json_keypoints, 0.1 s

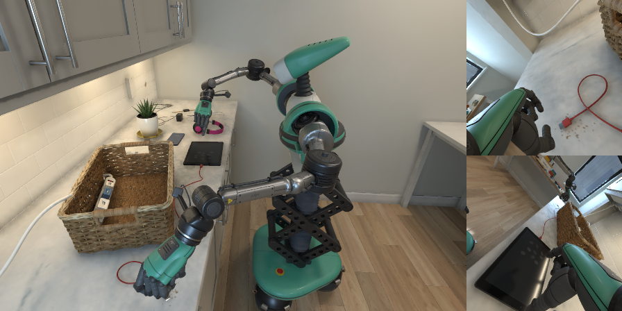R 499 -47 1011, 15 6 -99, -6 100 6, 69, tips 15 -10 124, 15 104 124, 6 44 74, -10 40 66, -21 39 60. L 449 765 971, 3 4 -100, -74 -67 -5, 15, tips 17 -26 106, 17 -69 108, 6 -44 74, -10 -40 66, -21 -39 60. Base. Camera 273 1122 1494, 6 -88 -47, -100 -8 1
{"right": {"points": [481.0, -55.0, 1129.0, 501.2, -91.9, 1008.1, 496.1, -2.9, 1013.0], "thumb": [15.1, -10.5, 123.5], "index": [15.1, 103.9, 124.3], "middle": [6.2, 43.6, 74.4], "ring": [-9.8, 39.7, 66.1], "little": [-21.3, 39.2, 59.7]}, "left": {"points": [445.2, 761.2, 1090.6, 435.8, 753.7, 969.9, 461.9, 777.1, 971.5], "thumb": [17.1, -25.9, 106.2], "index": [17.2, -68.6, 107.8], "middle": [6.1, -43.6, 74.4], "ring": [-9.7, -39.7, 66.2], "little": [-21.1, -39.1, 59.5]}, "base": [0.0, 0.0, 0.000]}

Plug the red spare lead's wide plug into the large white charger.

{"right": {"points": [481.1, -55.1, 1128.9, 501.3, -91.8, 1008.0, 496.2, -3.3, 1012.9], "thumb": [15.1, -10.6, 123.9], "index": [14.9, 103.2, 124.9], "middle": [6.2, 43.6, 74.5], "ring": [-9.8, 39.7, 65.9], "little": [-21.1, 39.2, 59.8]}, "left": {"points": [444.8, 769.5, 1070.7, 435.8, 762.4, 949.9, 462.0, 785.9, 951.7], "thumb": [17.0, -25.8, 107.0], "index": [17.3, -69.0, 108.0], "middle": [6.1, -43.6, 74.6], "little": [-20.9, -39.0, 59.6]}}
